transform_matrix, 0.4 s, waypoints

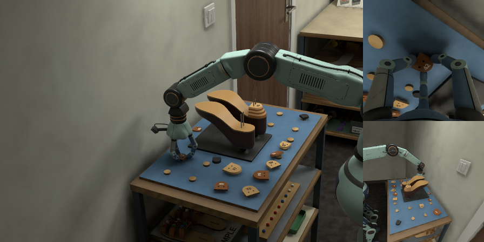R 660 71 29, 0 1 -100, -4 -100 -1, 36, tips 0 -25 146, 23 13 146, -23 14 146. Base. Camera -193 1382 1001, 48 -75 -47, -86 -50 -7
matrix: 0.999 -0.042 0.004 0.660 -0.042 -0.999 0.012 0.071 0.004 -0.012 -1.000 0.029; gripper: 0.036; thumb: 0.000 -0.025 0.146; index: 0.023 0.013 0.146; middle: -0.023 0.014 0.146
base: 0.000 0.000 0.000

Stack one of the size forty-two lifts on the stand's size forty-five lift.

matrix: 0.999 -0.042 0.004 0.659 -0.042 -0.999 0.012 0.071 0.003 -0.012 -1.000 0.069; gripper: 0.022; thumb: 0.000 -0.017 0.143; index: 0.012 0.007 0.142; middle: -0.012 0.007 0.141
